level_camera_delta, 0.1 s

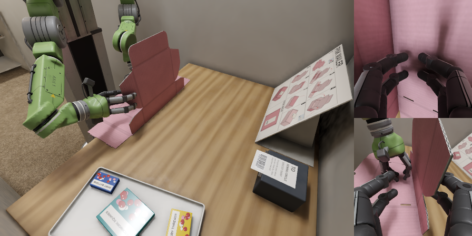R -169 396 524, 65 25 72, 76 -27 -59, 61, tips 19 -38 147, 18 38 147, -18 35 146, -18 -38 146. L -102 495 653, 36 90 -23, -77 43 47, 16, tips 18 16 146, 18 -16 146, -18 -16 146, -18 16 147. Base. Camera 1318, 2 68 73, 100 -3 0

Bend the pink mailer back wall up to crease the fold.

R518496476490503518499t500501500i500499500m500500500r500500500 L500508502501500500511t500512503i500499500m500500500r500504501
